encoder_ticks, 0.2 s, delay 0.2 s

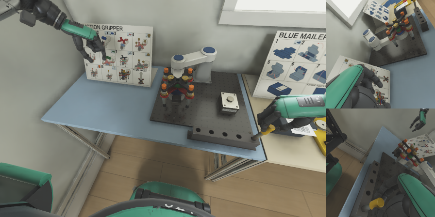R joints 69 91 -65 121 120 -63 -59, 378 -268 133, 0 1 -100, 17 99 1, 15, tips 15 29 124, 24 60 126, 6 59 125, -10 40 66, -22 39 60. L joints 105 69 -90 75 122 -77 -59, 542 379 216, 0 0 -100, -45 89 0, 21, tips 15 -22 124, 15 -72 126, 6 -43 74, -10 -40 66, -22 -39 60. Torso joints 229. Base. Head 11 45. Camera 139 16 480, 59 14 -80, 19 -98 -3
2828,3081,1303,3420,3409,1329,1377,15,15,29,124,24,60,126,6,59,125,-10,40,66,-22,39,60,3247,2835,1022,2904,3436,1173,1376,21,15,-22,124,15,-72,126,6,-43,74,-10,-40,66,-22,-39,60,229,0,0,2048,2174,2559

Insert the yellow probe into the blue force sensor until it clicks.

2833,3081,1310,3421,3412,1320,1382,0,16,40,122,23,56,124,6,57,124,-10,40,64,-21,40,58,3247,2835,1022,2904,3436,1173,1376,21,15,-22,124,15,-72,126,6,-44,74,-10,-40,66,-21,-39,60,229,0,0,2048,2174,2559
